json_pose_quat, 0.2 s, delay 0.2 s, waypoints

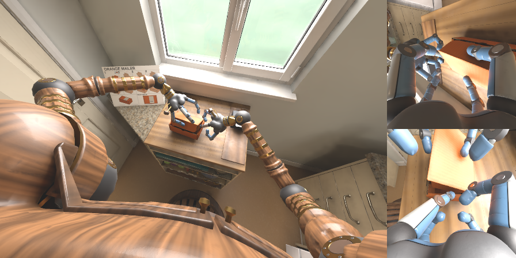R 591 112 87, 4 75 -66, 68 -51 -53, 16, tips 0 -1 179, 34 0 132, 0 35 132, -35 0 132. L 585 195 157, -12 -66 -74, -69 59 -42, 105, tips 0 63 179, 62 0 179, 0 -62 179, -62 0 179. Base. Camera 100 23 816, 52 16 -84, 30 -96 0
{"right": {"position": [0.591, 0.112, 0.087], "rotation": [0.377, -0.851, -0.323, -0.170], "gripper": 0.016, "thumb": [0.000, -0.001, 0.179], "index": [0.034, 0.000, 0.132], "middle": [0.000, 0.035, 0.132], "ring": [-0.035, 0.000, 0.132]}, "left": {"position": [0.585, 0.195, 0.157], "rotation": [0.182, 0.327, -0.874, 0.310], "gripper": 0.105, "thumb": [0.000, 0.063, 0.179], "index": [0.062, 0.000, 0.179], "middle": [0.000, -0.062, 0.179], "ring": [-0.062, 0.000, 0.179]}, "base": [0.000, 0.000, 0.000]}

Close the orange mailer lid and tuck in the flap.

{"right": {"position": [0.591, 0.110, 0.080], "rotation": [0.371, -0.853, -0.329, -0.165], "gripper": 0.001, "thumb": [0.000, 0.011, 0.172], "index": [0.035, 0.000, 0.133], "ring": [-0.035, 0.000, 0.133]}, "left": {"position": [0.583, 0.194, 0.145], "rotation": [0.149, 0.312, -0.880, 0.325], "gripper": 0.102, "thumb": [0.000, 0.059, 0.179], "ring": [-0.063, 0.000, 0.179]}}
